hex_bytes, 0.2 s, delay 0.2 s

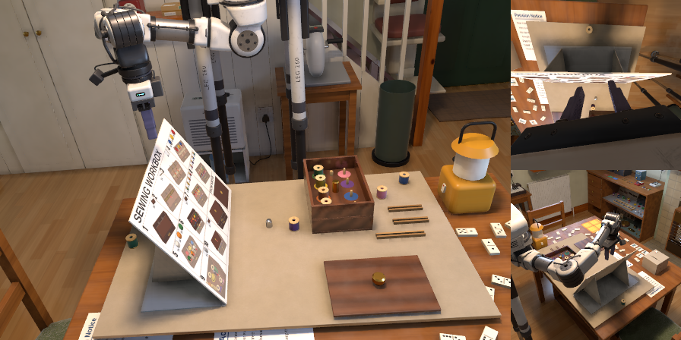R -278 440 854, 1 100 0, -26 0 97, 44. Base. Camera 789, -5 56 83, 100 9 0

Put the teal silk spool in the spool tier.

9D280086B800800800990800800800
